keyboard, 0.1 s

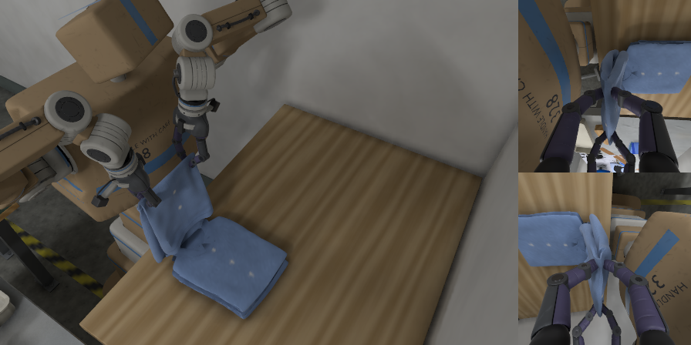R -265 694 556, 0 97 23, -82 -13 55, 3, tips 0 -16 145, 0 4 146. L -183 693 672, -21 98 -7, 81 13 -57, 1, tips 0 15 144, 0 -3 146. Base. Camera 1744, -1 74 67, 100 2 0

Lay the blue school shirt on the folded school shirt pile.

R> d2 f2 s2 x3 L> d2 f2 s2 x1
